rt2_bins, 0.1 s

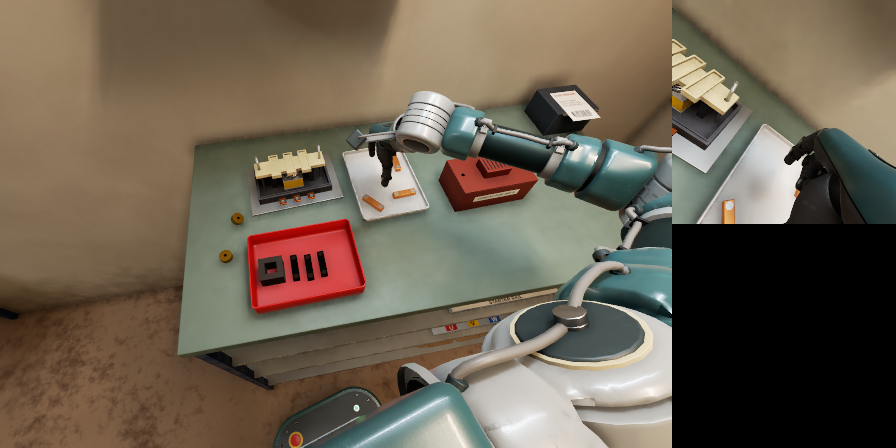R 512 -313 95, 0 1 -100, 98 -17 0, 50, tips 15 3 125, 15 92 125, 7 44 74, -10 40 66, -22 39 60. Base. Head -24 57. Camera 116 -34 605, 49 -22 -84, -41 -91 0

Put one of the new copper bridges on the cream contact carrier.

0 120 115 118 128 128 128 121 128 128 128 128 128 128 128 128 128 128 128 128 128 128 128 128 128 128 128 128
